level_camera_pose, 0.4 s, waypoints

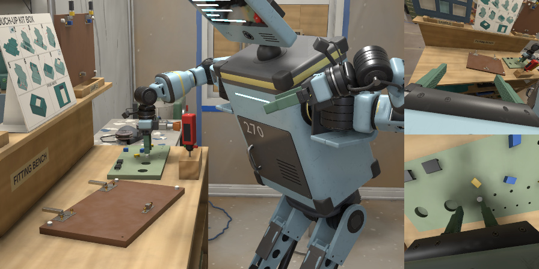R -210 540 1932, 2 100 -1, 3 1 100, 40. L 159 203 1093, -87 39 30, 33 1 94, 110. Base. Camera 600, 0 24 97, 100 0 0
R448635733502600499503501600040 L540551523413539530533501594110 B500500500

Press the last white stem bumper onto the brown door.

R446635738500600500505500600040 L540551523413539530533500594110
